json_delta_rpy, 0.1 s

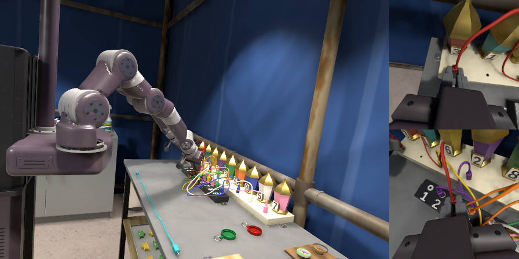R 577 132 891, 53 45 -71, 64 -77 -1, 11. L 641 403 888, 71 0 -70, -3 -100 -3, 11. Base. Camera 81 -902 1223, 40 91 -12, 91 -39 12

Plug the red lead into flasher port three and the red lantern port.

{"right": {"position": {"x": -0.9, "y": -0.3, "z": -5.2}, "grip": 0.00}, "left": {"position": {"x": -1.1, "y": -0.7, "z": -4.9}, "grip": 0.00}}
